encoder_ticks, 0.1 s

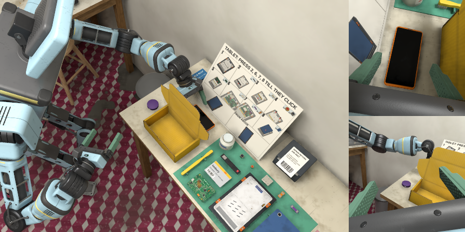R joints 26 40 20 136 -66 64 -62, 382 -211 235, 32 95 -7, 88 -27 39, 110. L joints 93 12 -52 65 -121 67 -12, 709 34 63, 41 -46 -79, -77 -64 -2, 86. Torso joints 373. Base. Camera 669 -712 1261, -4 50 -86, 100 7 0
2346,2509,2279,3596,1300,2773,1346,110,3103,2188,1454,2784,666,2805,1908,86,373,0,0,2048

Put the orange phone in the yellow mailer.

2346,2509,2279,3596,1300,2773,1347,110,3099,2167,1449,2732,666,2776,1880,86,373,0,0,2048
